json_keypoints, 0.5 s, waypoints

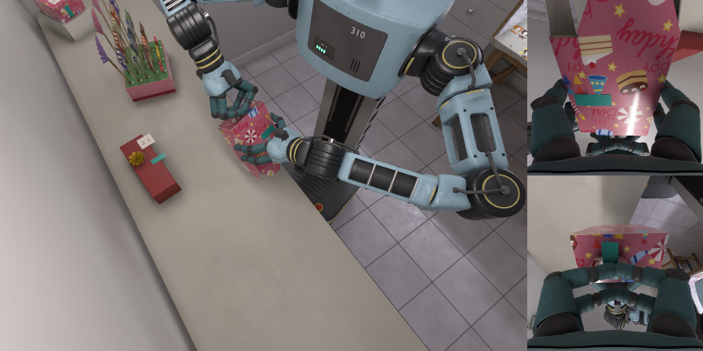R 400 -76 1111, -2 53 -85, -100 -1 2, 0, tips 19 -4 105, 19 5 106, -19 5 107, -19 -5 107. L 395 -31 1053, 0 -87 -50, 100 0 0, 111, tips 19 61 130, 19 -67 130, -19 -66 131, -19 61 131. Base. Camera 683 261 1680, -31 -30 -90, -67 75 -2
{"right": {"points": [402.2, -140.5, 1212.4, 409.9, -76.4, 1110.8, 389.9, -76.6, 1111.1], "thumb": [18.6, -4.4, 105.4], "index": [18.6, 5.4, 105.7], "middle": [-18.6, 4.6, 106.5], "ring": [-18.6, -4.9, 106.8]}, "left": {"points": [395.4, 72.6, 1113.1, 460.7, -31.5, 1052.9, 329.4, -31.2, 1053.3], "thumb": [19.1, 60.8, 130.4], "index": [18.6, -66.7, 130.2], "middle": [-18.6, -66.1, 130.7], "ring": [-18.6, 61.1, 130.7]}, "base": [0.0, 0.0, 0.000]}

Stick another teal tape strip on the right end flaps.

{"right": {"points": [401.7, -137.3, 1206.3, 409.6, -73.2, 1104.6, 389.1, -73.3, 1105.0], "thumb": [18.6, 3.4, 99.7], "index": [18.6, -8.1, 93.9], "middle": [-18.6, -12.5, 92.6], "ring": [-18.6, 11.3, 92.5]}, "left": {"points": [395.2, 72.7, 1113.5, 452.9, -31.4, 1053.5, 336.6, -31.1, 1053.8], "thumb": [18.9, 39.4, 133.7], "index": [17.6, -29.7, 136.1], "middle": [-19.6, -27.0, 136.6], "ring": [-19.6, 28.0, 133.7]}}
